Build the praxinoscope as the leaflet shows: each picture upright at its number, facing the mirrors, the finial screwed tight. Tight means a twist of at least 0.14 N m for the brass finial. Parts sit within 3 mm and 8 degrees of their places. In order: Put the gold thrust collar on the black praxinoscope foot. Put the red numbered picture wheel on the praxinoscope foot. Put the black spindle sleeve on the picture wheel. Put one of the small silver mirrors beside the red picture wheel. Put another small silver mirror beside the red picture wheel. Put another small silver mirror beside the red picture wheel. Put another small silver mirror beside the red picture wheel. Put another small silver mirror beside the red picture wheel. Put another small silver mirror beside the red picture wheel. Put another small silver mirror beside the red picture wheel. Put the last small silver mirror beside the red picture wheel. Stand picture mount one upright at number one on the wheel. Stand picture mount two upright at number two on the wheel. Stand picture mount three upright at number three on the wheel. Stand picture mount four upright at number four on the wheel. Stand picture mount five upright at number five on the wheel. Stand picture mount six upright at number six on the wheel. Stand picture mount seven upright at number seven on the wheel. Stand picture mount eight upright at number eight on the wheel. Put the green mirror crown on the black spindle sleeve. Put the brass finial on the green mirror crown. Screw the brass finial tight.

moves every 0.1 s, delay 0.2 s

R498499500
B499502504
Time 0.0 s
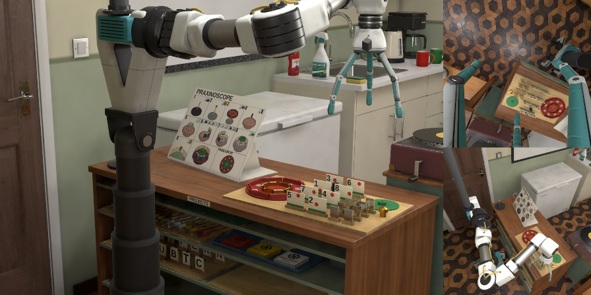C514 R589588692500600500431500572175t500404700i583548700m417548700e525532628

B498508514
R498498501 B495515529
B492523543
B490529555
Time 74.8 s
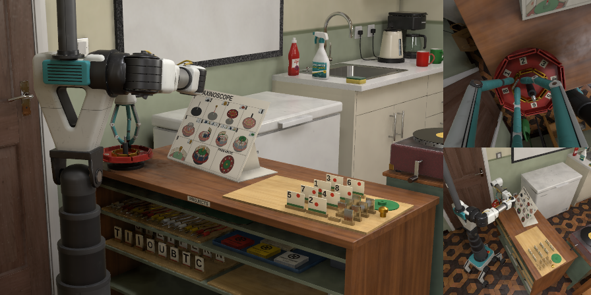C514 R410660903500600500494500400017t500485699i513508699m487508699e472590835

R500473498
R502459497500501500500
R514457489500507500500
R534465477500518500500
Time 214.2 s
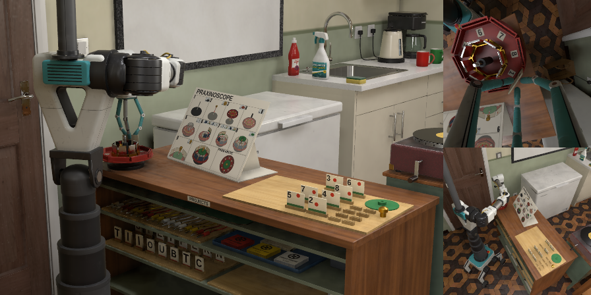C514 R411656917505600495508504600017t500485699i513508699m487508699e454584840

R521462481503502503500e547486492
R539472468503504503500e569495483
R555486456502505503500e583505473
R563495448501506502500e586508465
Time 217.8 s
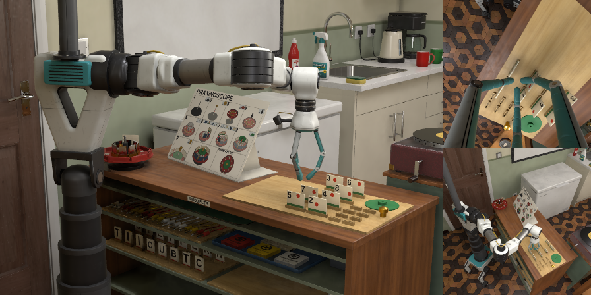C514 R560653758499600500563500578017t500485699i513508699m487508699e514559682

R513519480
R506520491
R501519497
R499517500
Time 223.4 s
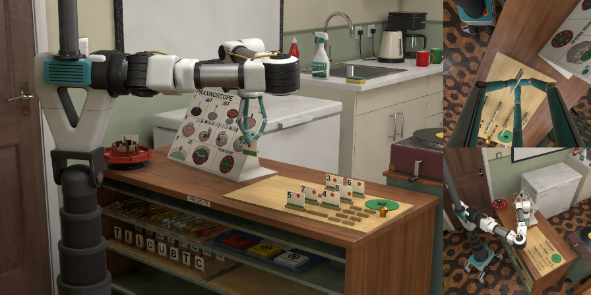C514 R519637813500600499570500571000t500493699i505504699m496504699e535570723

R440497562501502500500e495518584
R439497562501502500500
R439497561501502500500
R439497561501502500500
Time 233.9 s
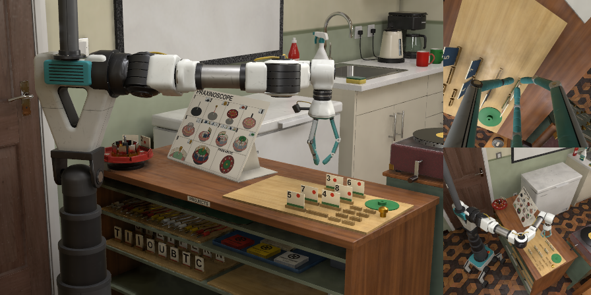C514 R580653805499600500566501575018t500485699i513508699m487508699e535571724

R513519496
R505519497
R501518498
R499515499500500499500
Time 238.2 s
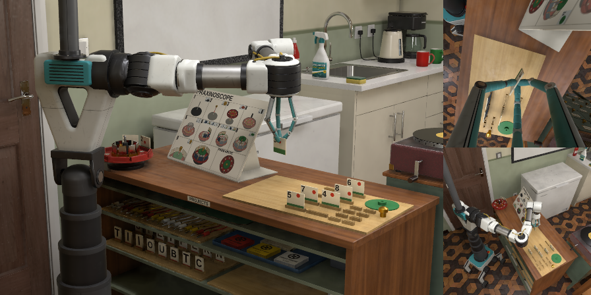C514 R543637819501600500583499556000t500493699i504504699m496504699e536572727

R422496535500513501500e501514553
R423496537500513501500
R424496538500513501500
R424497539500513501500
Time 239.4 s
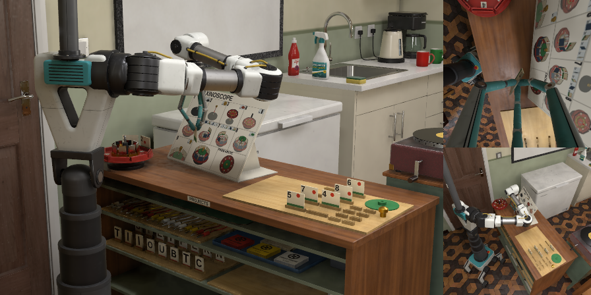C514 R473636858500600500599500517000t500493699i504504699m496504699e527584787

R432497550501512500500
R432498550501513500500
R437505548501512500500
R445517542501511500500
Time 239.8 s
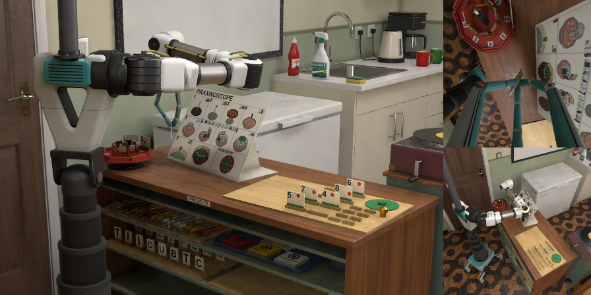C514 R452636874500600499600500504000t500493699i504504699m496504699e513580808

R459529531501508500500
R476539518
R489538508
R496530502
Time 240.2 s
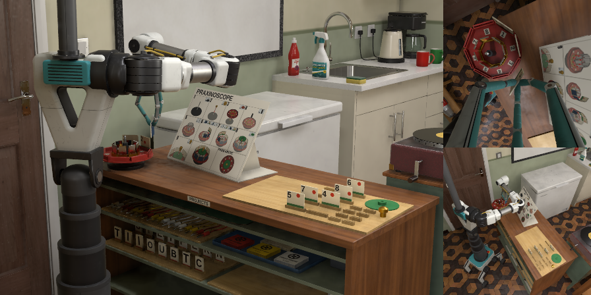C514 R434640888500600499600500491000t500493699i504504699m496504699e497581823

R498519499
R498510499e501503499
R499504499t499513495i486490493m513490493
hold
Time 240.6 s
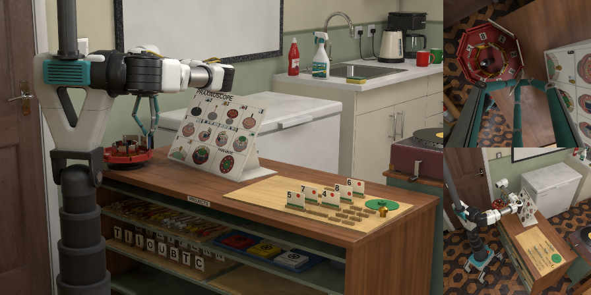C514 R432650891500600500599500490000t500493699i504504699m496504699e494587824

hold
hold
hold
hold
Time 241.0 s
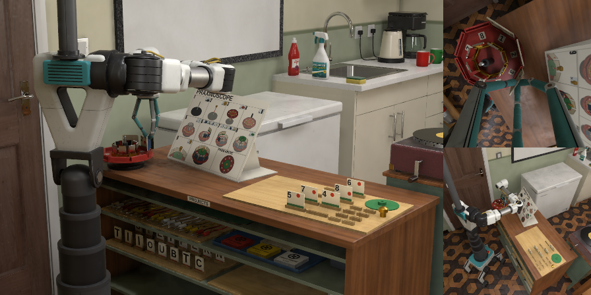C514 R432652891500600500599500490000t500493699i504504699m496503699e495587824

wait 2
R499500499501499500500
R499501498
R499503498502499501500
R499503499
R499504499
R499504499500500500500
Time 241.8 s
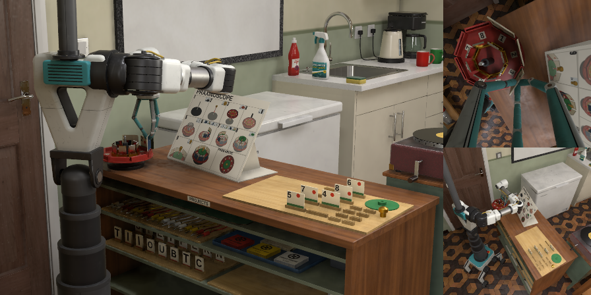C514 R432652890500600501600501491000t500493699i504504699m496503699e495587823

R499506499
R499507499
R499508499
R498508499
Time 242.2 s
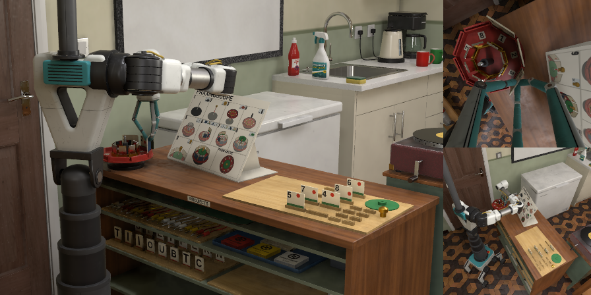C514 R432654890499600502600501491000t500493699i504504699m496503699e496588823

R498506499t499513495i487490493m512491494
hold
R499501500
hold
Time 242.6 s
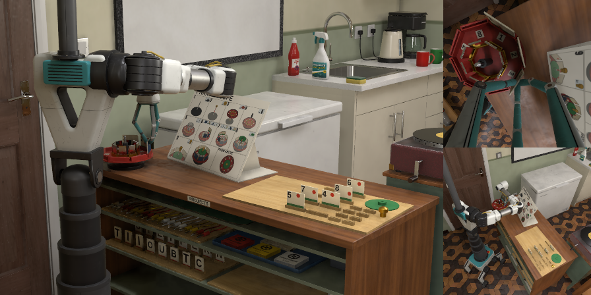C514 R432657890499600502600501491000t500493699i504504699m496503699e496590823

hold
hold
hold
Rt500507498i493495497m506495497
Rt500499500i500500501m500500501
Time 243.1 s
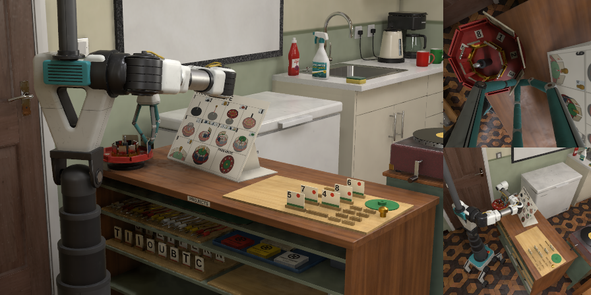C514 R432657891499600502600501491000t500493699i504504699m496503699e496590823

Ri501500500m499500500
Rt500499500i501500500m499500500
Rt500499499i502501499m498501499
Rt500498499i502501499m498501499
Rt500494500i507503500m493503500
Rt500495501
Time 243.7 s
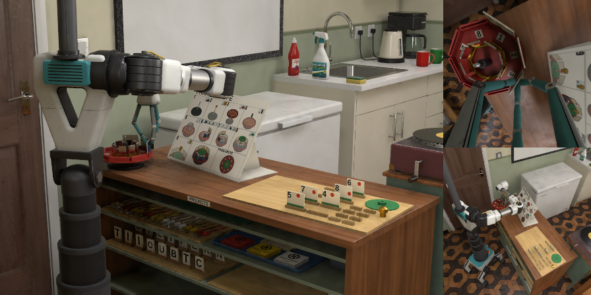C514 R432657891499600502600501491005t500490699i506505699m494505699e496590823

hold
hold
hold
R500499499
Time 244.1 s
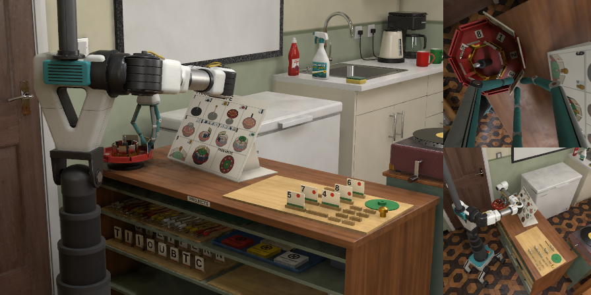C514 R432657891499600502600501491018t500484700i513508699m487508699e496590823

R500498499
R501497499
R500492499
R500485499
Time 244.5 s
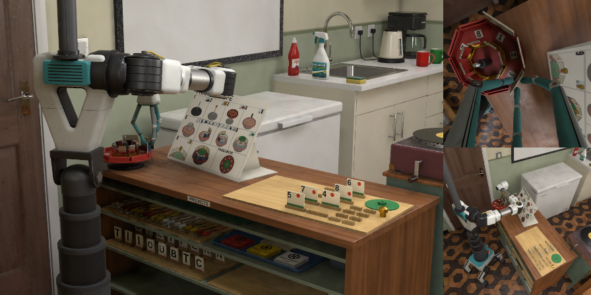C514 R432657891499600502600501491018t500484700i513508699m487508699e496590823

R502474496499499499500
R508463492499498499500
R521463481499496499500
R538473466499493499500e538487472
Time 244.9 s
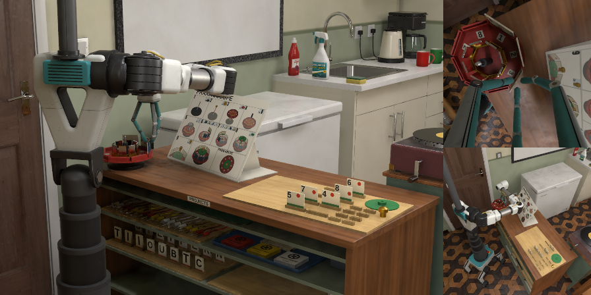C514 R432654890499600502600501491018t500484700i513508699m487508699e496589823

R554486453499490499500e552491457
R562496446499489500500
R565500443499488500500
R565501442499488500500
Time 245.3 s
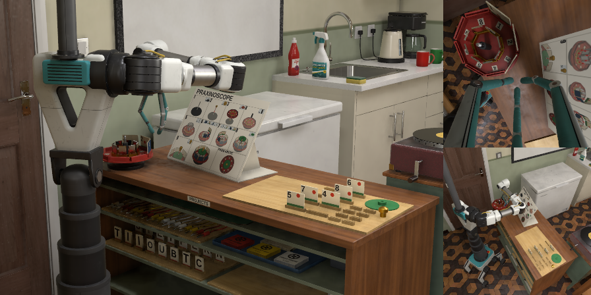C514 R442645882500600501600500497018t500484700i513508699m487508699e506584816

R565501442499488499500
R565501442499488499500
R565502443499488500500
R565502443499487500500e534488417
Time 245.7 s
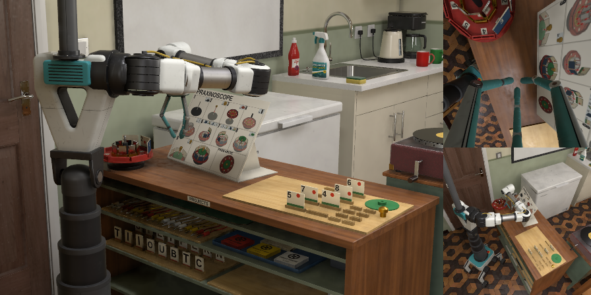C514 R463645864500600501599500510018t500484700i513508699m487508699e523584795

R566502443499487500500
R566502442499488499500
R565503442499488499500
R565503442499488499500
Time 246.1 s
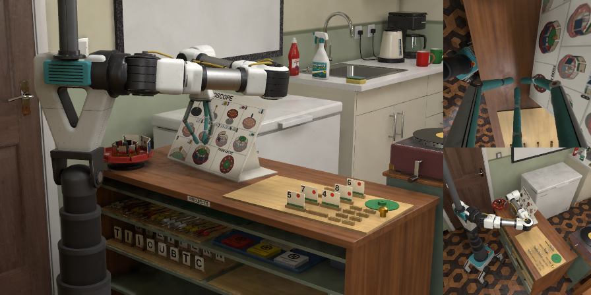C514 R484646846500600501597500524018t500484700i513508699m487508699e534581769

R565503443499488500500
R565503443499488500500
R566503443500488500500
R566503443500488499500
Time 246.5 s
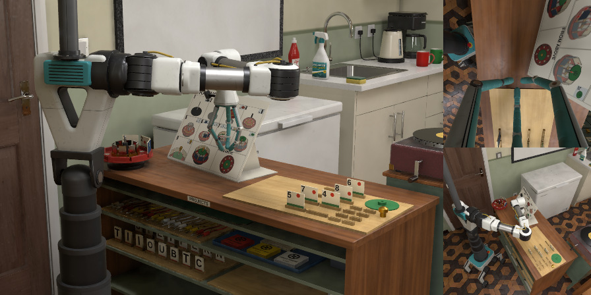C514 R505647827500600500593500536018t500484700i513508699m487508699e538576741

R566503442500488499500
R566503442500487499500e481483440
R566504443500487499500
R565504443500488500500
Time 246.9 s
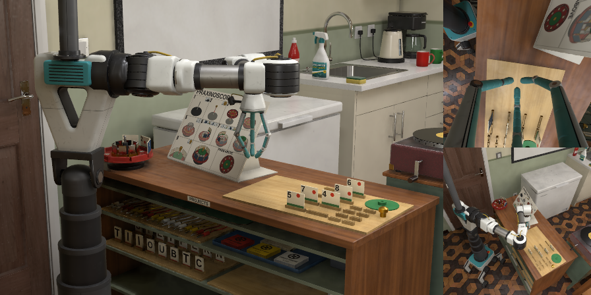C514 R526649809500600500588500548018t500484700i513508699m487508699e534570717

R565505442500488500500
R565505442500488499500
R566504442500488499500e485492474
R566504443500488499500e488495480
